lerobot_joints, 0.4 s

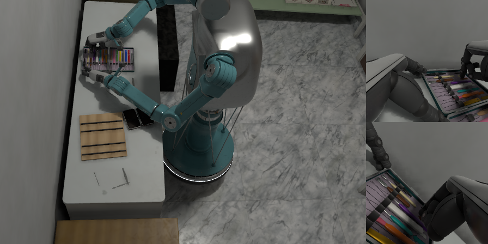R joints 62 38 -72 101 10 -67 68, 609 -185 204, 28 -8 -96, 96 1 28, 0, tips 21 44 81, 17 47 124, 6 43 75. L joints 36 8 -38 83 38 -35 45, 574 -61 200, 4 -82 -57, -100 1 -8, 96, tips 15 12 123, 21 -106 124, 4 -106 126. Torso joints 256. Base. Camera 435 1192 1598, -15 -56 -82, -99 7 13
{"right_j1.pos": 61.9, "right_j2.pos": 38.5, "right_j3.pos": -71.9, "right_j4.pos": 100.7, "right_j5.pos": 10.0, "right_j6.pos": -67.0, "right_j7.pos": 67.8, "right_grip.pos": 0, "right_thumb_x.pos": 21.0, "right_thumb_y.pos": 44.0, "right_thumb_z.pos": 80.5, "right_index_x.pos": 17.3, "right_index_y.pos": 47.1, "right_index_z.pos": 124.3, "right_middle_x.pos": 6.0, "right_middle_y.pos": 43.4, "right_middle_z.pos": 74.5, "left_j1.pos": 35.7, "left_j2.pos": 7.8, "left_j3.pos": -37.7, "left_j4.pos": 82.9, "left_j5.pos": 38.0, "left_j6.pos": -34.7, "left_j7.pos": 45.5, "left_grip.pos": 100, "left_thumb_x.pos": 14.9, "left_thumb_y.pos": 12.4, "left_thumb_z.pos": 122.9, "left_index_x.pos": 21.2, "left_index_y.pos": -105.7, "left_index_z.pos": 124.2, "left_middle_x.pos": 3.9, "left_middle_y.pos": -106.2, "left_middle_z.pos": 125.7, "t1.pos": 255.9, "forward.pos": 0.0, "left.pos": 0.0, "turn_left.pos": 0.0}

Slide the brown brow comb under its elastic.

{"right_j1.pos": 60.8, "right_j2.pos": 43.7, "right_j3.pos": -72.5, "right_j4.pos": 103.2, "right_j5.pos": 10.1, "right_j6.pos": -64.1, "right_j7.pos": 68.7, "right_grip.pos": 0, "right_thumb_x.pos": 20.6, "right_thumb_y.pos": 44.4, "right_thumb_z.pos": 79.8, "right_index_x.pos": 17.0, "right_index_y.pos": 47.6, "right_index_z.pos": 124.8, "right_middle_x.pos": 6.2, "right_middle_y.pos": 43.6, "right_middle_z.pos": 74.9, "left_j1.pos": 35.8, "left_j2.pos": 7.9, "left_j3.pos": -37.7, "left_j4.pos": 82.9, "left_j5.pos": 38.1, "left_j6.pos": -34.7, "left_j7.pos": 45.4, "left_grip.pos": 100, "left_thumb_x.pos": 15.1, "left_thumb_y.pos": 12.3, "left_thumb_z.pos": 122.9, "left_index_x.pos": 21.2, "left_index_y.pos": -105.7, "left_index_z.pos": 124.2, "left_middle_x.pos": 3.9, "left_middle_y.pos": -106.2, "left_middle_z.pos": 124.7, "t1.pos": 255.7, "forward.pos": 0.0, "left.pos": 0.0, "turn_left.pos": 0.0}
